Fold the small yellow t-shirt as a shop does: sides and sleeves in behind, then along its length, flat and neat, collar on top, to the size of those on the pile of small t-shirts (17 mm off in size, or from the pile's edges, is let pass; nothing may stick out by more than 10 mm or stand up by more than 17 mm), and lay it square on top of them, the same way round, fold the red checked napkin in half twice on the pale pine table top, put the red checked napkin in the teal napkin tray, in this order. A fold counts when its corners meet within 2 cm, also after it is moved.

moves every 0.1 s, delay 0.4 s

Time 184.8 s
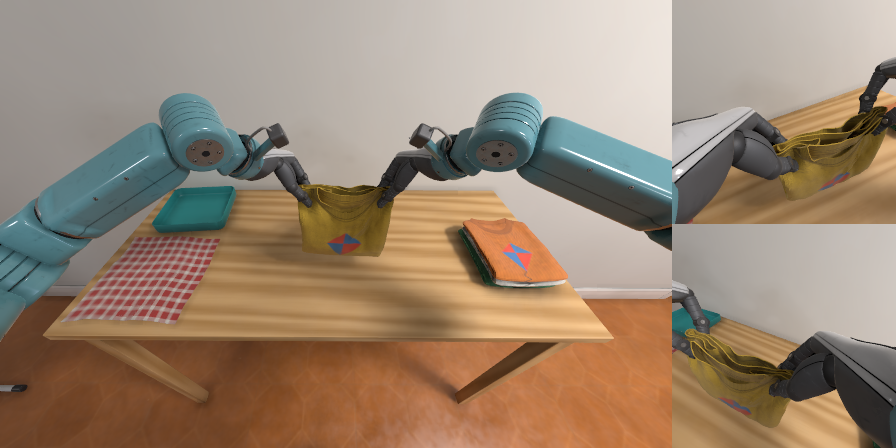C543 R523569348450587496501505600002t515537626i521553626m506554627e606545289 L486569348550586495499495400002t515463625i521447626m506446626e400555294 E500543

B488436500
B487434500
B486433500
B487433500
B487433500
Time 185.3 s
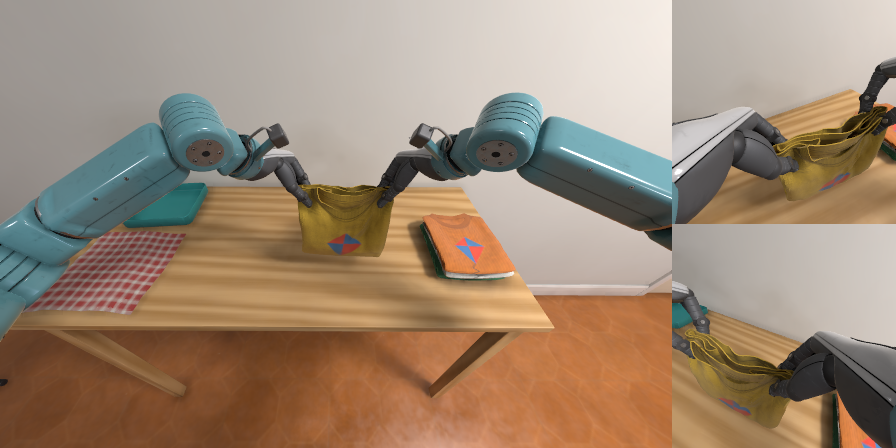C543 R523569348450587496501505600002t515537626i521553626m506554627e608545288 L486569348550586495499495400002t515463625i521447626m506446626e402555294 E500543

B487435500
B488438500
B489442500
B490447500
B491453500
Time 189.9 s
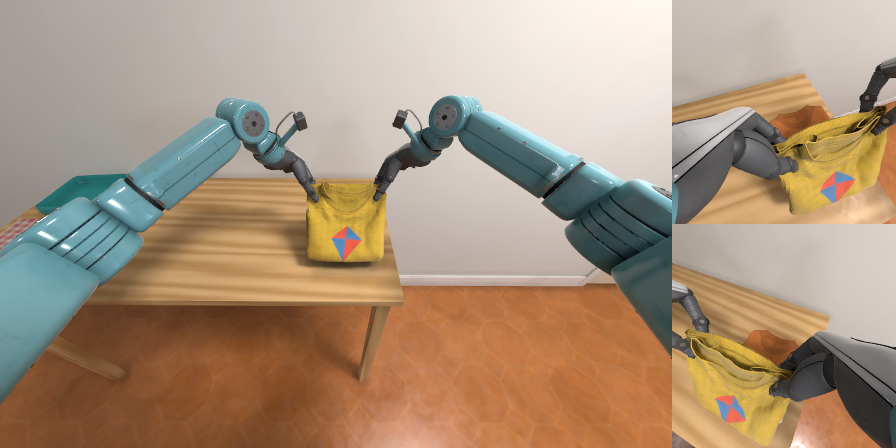C543 R525584371452580465496538592002t515536626i521553626m506554627e583546302 L488584369551580468504461408002t515463625i521447626m506446626e424553303 E500543

R500507509496500500500 L500506510496500500500
R500505505 L500504506
R500501502499500500500
L499500500500499500500
hold
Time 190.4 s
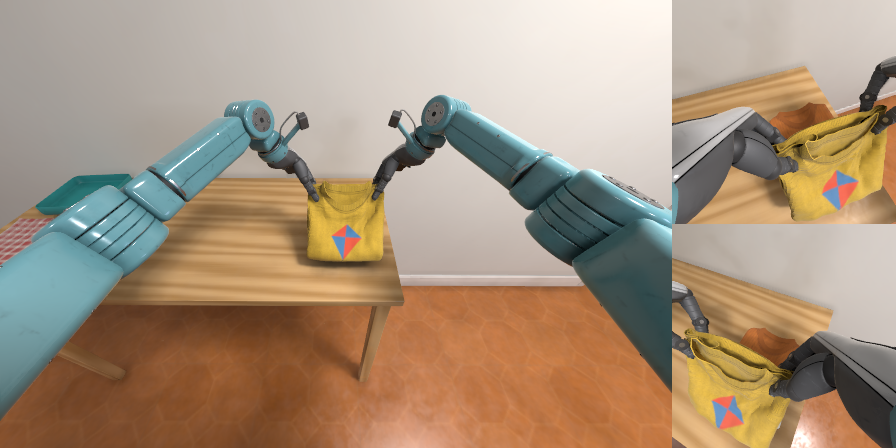C543 R525587376452577459497546589002t515536626i521553626m506554626e569544305 L488587375551577462503454411002t515463625i521447626m506446626e434549305 E500543

hold
hold
hold
hold
R500500499
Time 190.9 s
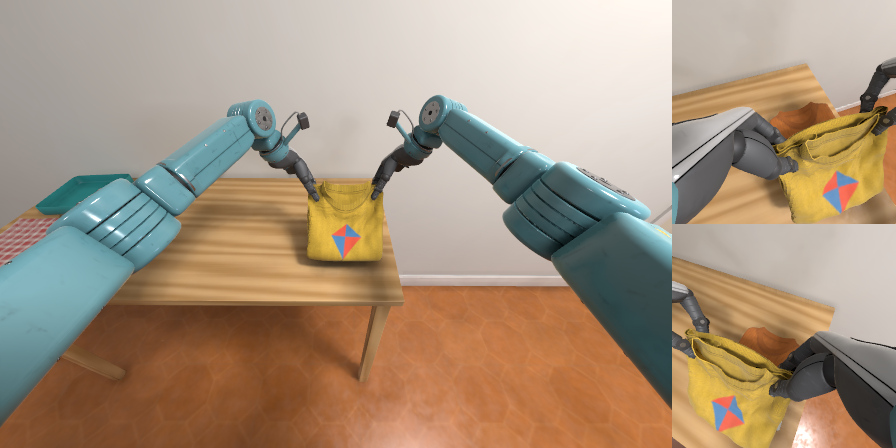C543 R525588377452576457496547588002t515536626i521553626m506554626e567543305 L488588376551577462504453412002t515463625i521447626m506446626e435549305 E500543

R500500498 L500500498 B501500500
R500500497 L500500497 B503500500
R499501496 L500500496 B505500500
R499501495 L500501494 B506500500
R500500493 L499501493 B507500500
R500500491 L499500491 B508499500
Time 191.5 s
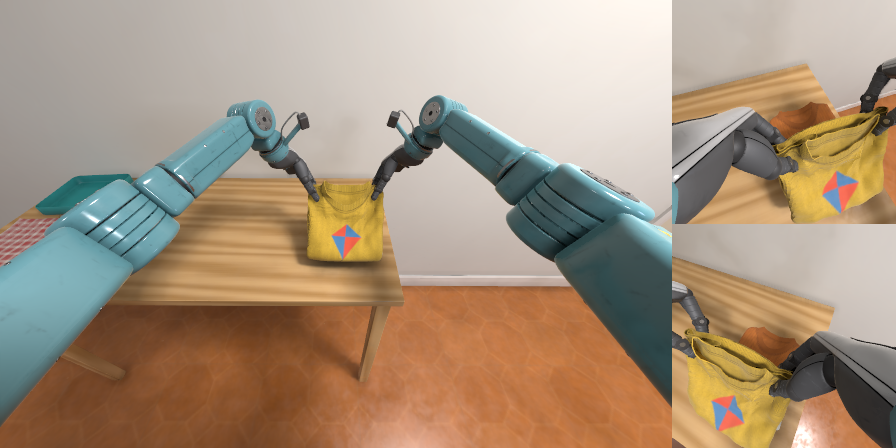C543 R525588376452577458497547588002t515536626i521553626m506554626e569544305 L487588375551577462504453412002t515463625i521447626m506446626e434550305 E500543

R500500490 L500499490 B509499500
R500500489e517501496 L500500489 B510499500
R499500488 L499500488 B511499499
R498500487 L498500487 B513499499
R499501486 L499501486e484504496 B514500500
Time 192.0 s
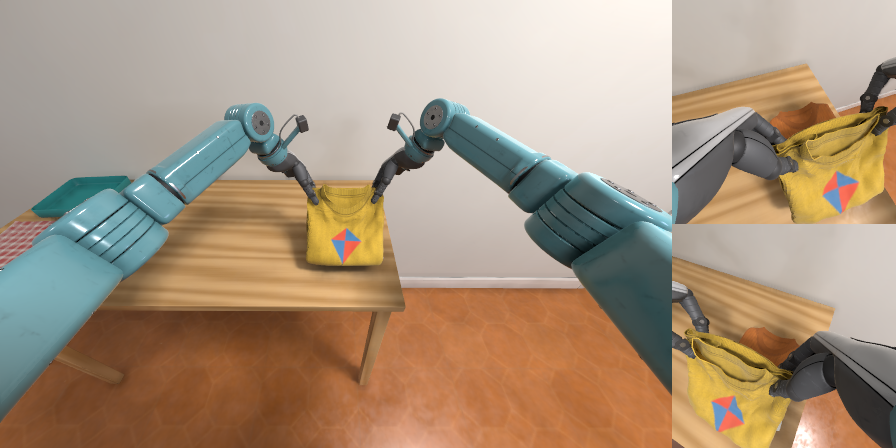C543 R525588372452577458497547588002t515536626i521553626m506554626e576547304 L487588371551577462504453412002t515463625i521447626m506446626e429553304 E500543

R499500485 L499501486 B514500500
R498500484 L498499484 B514499500
R499499483 L499499483 B515499500
R500500484 L499500483 B516499500
R499500484 L498501484 B517499499
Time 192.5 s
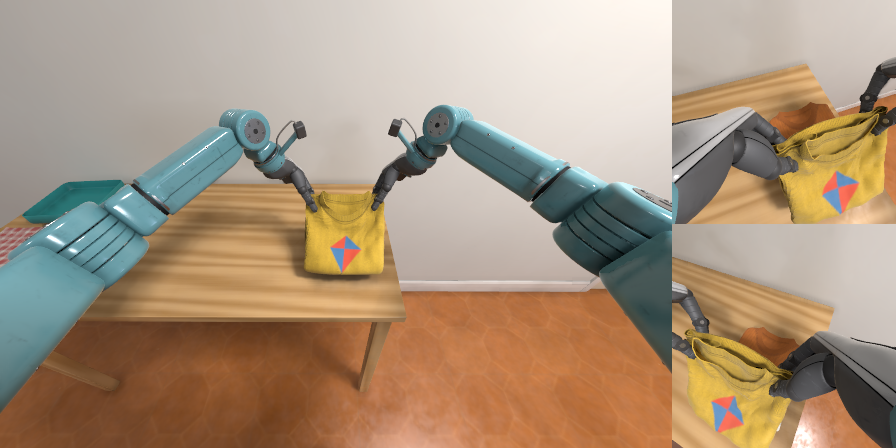C543 R524588364452577458497547588002t515536626i521553626m506554626e585548300 L487588363551577462504453412002t515463625i521447626m506446626e421555301 E500543

R498500483 L498500483 B517499499
R499500482 L499500482 B516499500
R499500483 L498500482 B516498500
R498500483 L498500483 B516498500
R499500484e510498495 L499500484 B516499500
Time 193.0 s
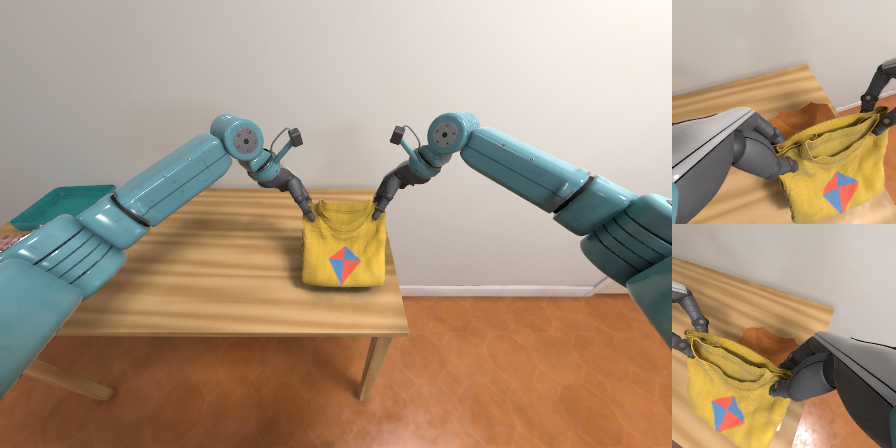C543 R523588356452577458497547588002t515536626i521553626m506554626e592550298 L486588355551577462504454412002t515463625i521447626m506446626e414558299 E500543

R499500484 L499500484 B516499500
R498499484 L499500484 B515499499
R499500484 L499500485 B514499499
R499500485 L499500485 B514499500
R499500486 L499500486 B513499500
